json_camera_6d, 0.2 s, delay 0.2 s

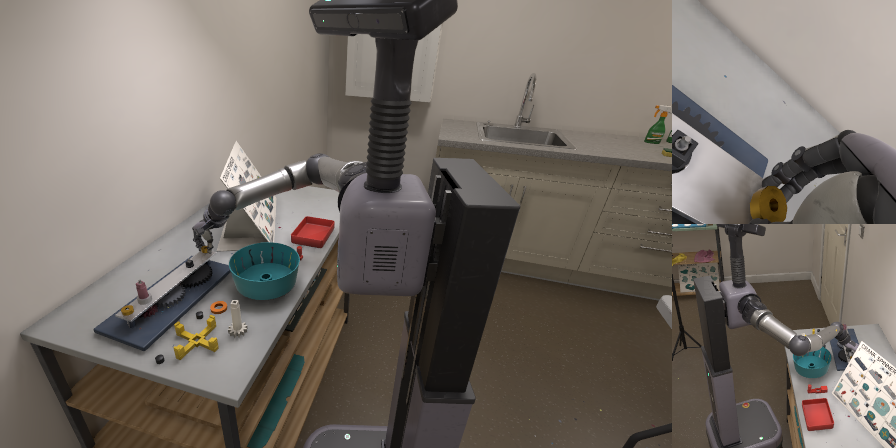R -401 74 1130, -3 88 47, -82 -30 49, 20, tips 12 20 105, 20 53 106, 6 54 106, -8 34 55. Base. Camera 688, 3 -88 -47
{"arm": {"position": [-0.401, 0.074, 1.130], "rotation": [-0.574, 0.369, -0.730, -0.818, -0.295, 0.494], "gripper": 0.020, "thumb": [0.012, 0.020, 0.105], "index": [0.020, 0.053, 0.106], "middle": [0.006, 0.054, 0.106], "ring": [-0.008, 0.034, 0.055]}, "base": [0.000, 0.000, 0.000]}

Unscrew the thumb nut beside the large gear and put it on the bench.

{"arm": {"position": [-0.401, 0.074, 1.130], "rotation": [-0.447, 0.408, -0.796, -0.894, -0.236, 0.381], "gripper": 0.005, "thumb": [0.014, 0.036, 0.100], "index": [0.019, 0.043, 0.103], "middle": [0.005, 0.048, 0.102], "ring": [-0.008, 0.034, 0.052]}, "base": [0.000, 0.000, 0.000]}
